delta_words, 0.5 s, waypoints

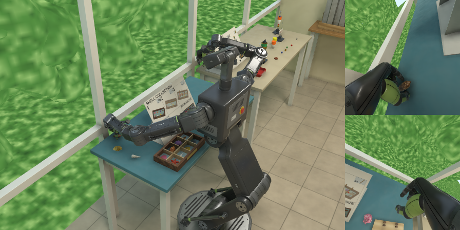R 198 1067 2128, 0 100 -1, -66 1 75, 13, tips 14 27 125, 15 66 126, 6 44 74, -10 40 66, -22 39 60. L -350 1383 1744, 0 100 0, 4 0 -100, 19, tips 15 -23 124, 15 -71 125, 6 -44 75, -9 -40 66, -21 -39 59. Base. Camera 1398, 0 57 82, 100 0 0

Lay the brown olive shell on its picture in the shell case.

R right 0 close 1t500500500i500500500m500500500r500500500l500500500 L up 3 near 1 close 7t500495500i500504500m500500499r500500500l499500499 B500500500
